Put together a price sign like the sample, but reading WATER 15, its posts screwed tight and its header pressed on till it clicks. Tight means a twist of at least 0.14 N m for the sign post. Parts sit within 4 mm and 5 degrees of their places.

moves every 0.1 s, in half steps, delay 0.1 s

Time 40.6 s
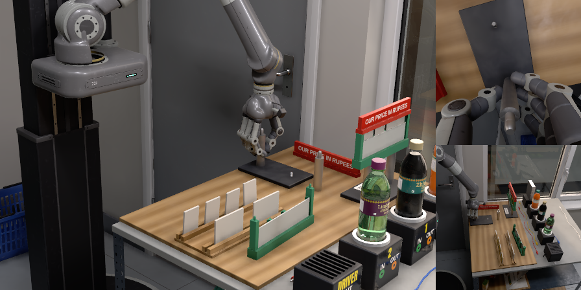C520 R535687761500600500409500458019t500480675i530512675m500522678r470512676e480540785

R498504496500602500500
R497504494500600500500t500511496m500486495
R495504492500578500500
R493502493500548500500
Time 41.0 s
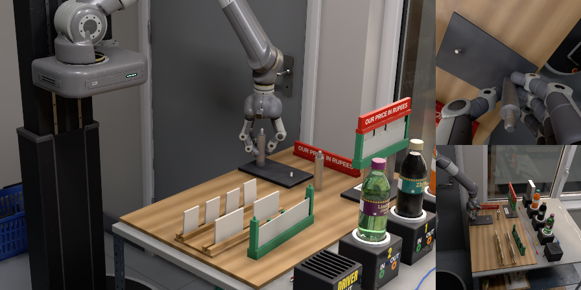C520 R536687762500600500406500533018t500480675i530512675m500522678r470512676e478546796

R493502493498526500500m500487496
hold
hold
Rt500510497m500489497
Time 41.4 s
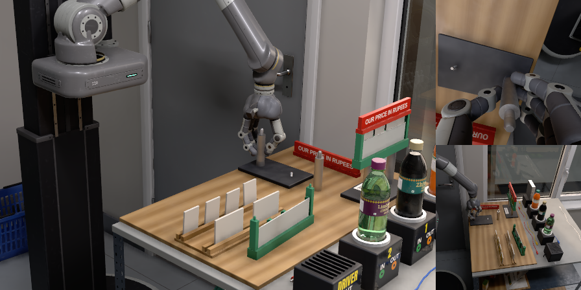C520 R536687762500600500415500553017t500480675i530512675m500521678r470512676e477548799

Rt500504499m500495499
Rt500499500m500501500
Rt500498500i500502500m500502500r500502500
Rt500498499i500504500m500503499r500504500
Rt500497499i500505500m500504499r500505500
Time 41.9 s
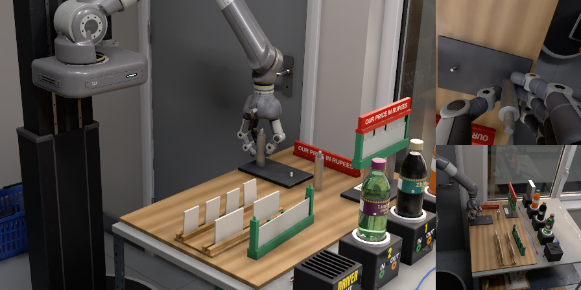C520 R535687761500600500415500553022t500477675i530513675m500523679r470513676e477548799

Rt500493500i500511501m500506500r500511501
Rt500491501i500511502m500505500r500511502
Rt500494501i500509502r500510502
Rt500498501i500506502m500501500
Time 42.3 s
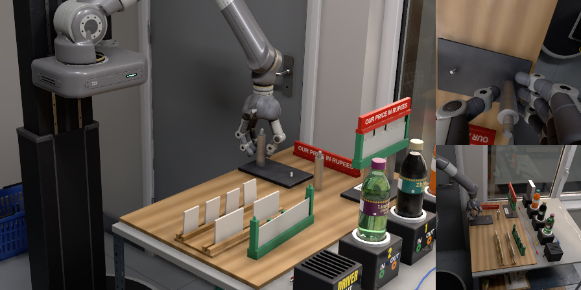C520 R535687761500600500416500554033t500472675i530522676m500528678r470522676e477548799

Ri500503501
R500482500
R500460500i500501500
R498444500r500501500
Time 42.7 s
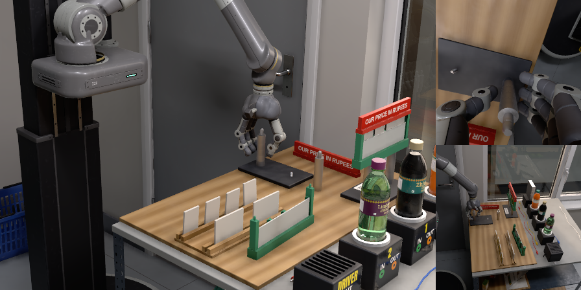C520 R535686761500600500416500554036t500469676i530528678m500529678r470527678e476547799

R500436498
R500440500500494500500
R500448498500488500500
R500456498500472498500
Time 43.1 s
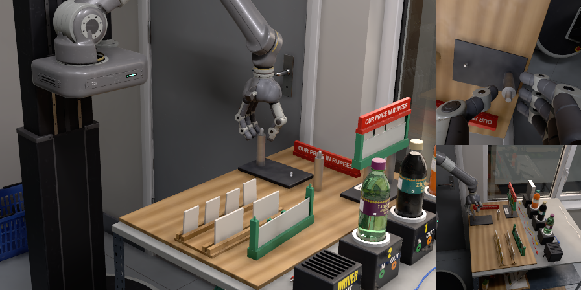C520 R535673761501600500415501552036t500469676i530528678m500529678r470528678e471538799

R504462496499454494500
R507462491497438494500
R513458487495424492500
R520458482493416493500
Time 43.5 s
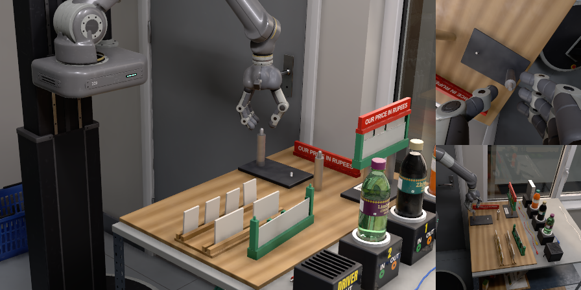C520 R536663760504600500402504521036t500469676i530528678m500529678r470528678e466529794

R524464478493414493500
R528474473491412493500
R531480469489412493500
R531486469490412495500
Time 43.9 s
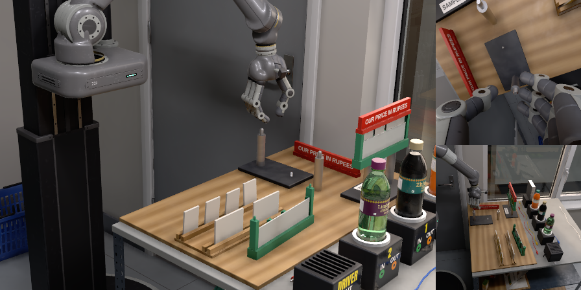C520 R541656755511599499411509455036t500469676i530528678m500529678r470528678e465521782

R531490469490412495500
R533494469488412495500
R531498469486412497500
R532502471486412499500
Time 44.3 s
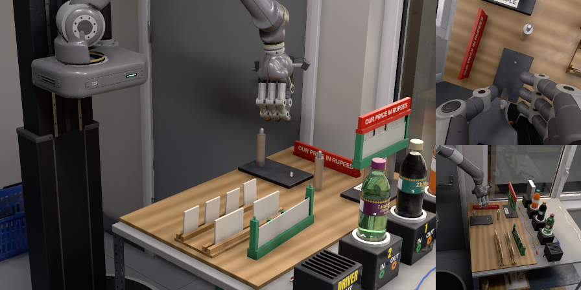C520 R549653748515599499460505408036t500469676i530528678m500529678r470528678e467519770

R532502471486412501500
R531504469488412503500
R531506469488412503500
R533508469488412505500
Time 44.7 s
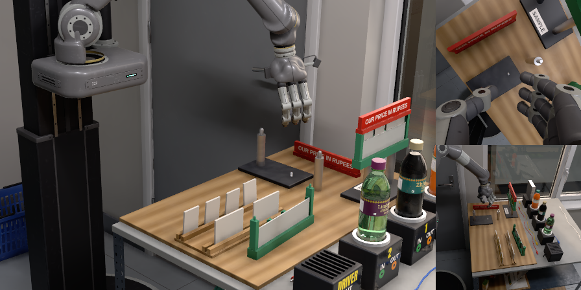C520 R556654741515599499528495404036t500469676i530528678m500529678r470528678e472522759

R533510469488412505500
R533512469491412507500
R533514469491412507500
R535518467493412509500
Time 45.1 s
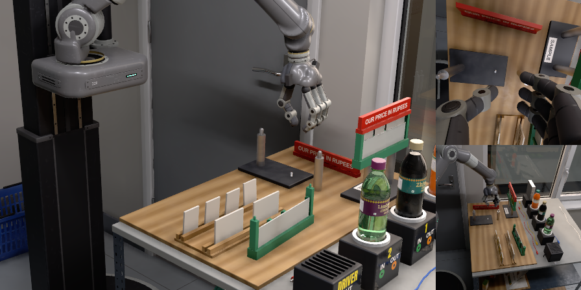C520 R563656734511599499583491445036t500469676i530528678m500529678r470528678e478528747

R535520469495412509500
R533522469497418508500
R530522471497426508500
R522524480499438506500
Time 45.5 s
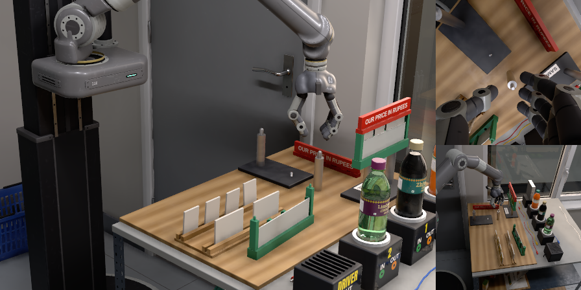C520 R571660727504600500600496508036t500469676i530528678m500529678r470528678e485539737

R515524489500454504500
R505514493500474502500
R502504498
hold
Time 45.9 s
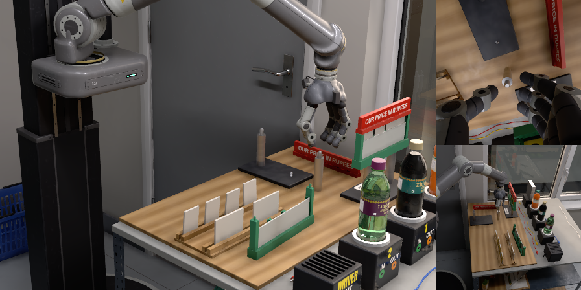C520 R574665724500600500590500543036t500469676i530528678m500529678r470528678e489547733

hold
R498514500
R498532498
R498548498
